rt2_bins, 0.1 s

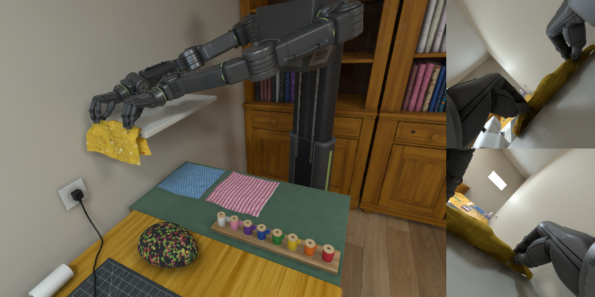R 791 -213 425, 58 15 -80, 78 20 60, 0, tips 9 32 105, 17 41 105, 2 43 107, -10 38 103, -24 40 92. L 730 -85 426, 60 6 -80, -80 -8 -60, 0, tips 13 -34 105, 15 -44 106, 3 -38 106, -10 -38 103, -23 -40 92. Base. Camera 881 676 673, -49 -75 -45, -81 58 -9

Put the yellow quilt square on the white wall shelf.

0 123 126 129 128 130 128 255 128 128 128 128 128 128 128 128 128 128 128 128 128 128 128 124 126 128 128 129 128 255 128 128 128 128 128 128 128 128 128 128 128 128 128 128 128 128 128 128
